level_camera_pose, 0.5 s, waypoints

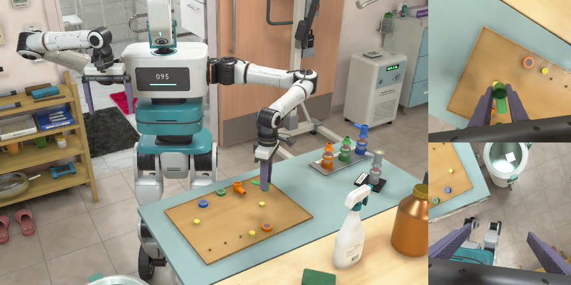R -375 670 1412, 0 100 0, -100 0 4, 128. L 163 910 1290, 0 100 -1, -41 -1 -91, 29. Base. Camera 1030, -1 50 87, 100 2 0
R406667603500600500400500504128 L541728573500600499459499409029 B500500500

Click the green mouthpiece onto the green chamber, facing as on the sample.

L578720605500600500441500419019
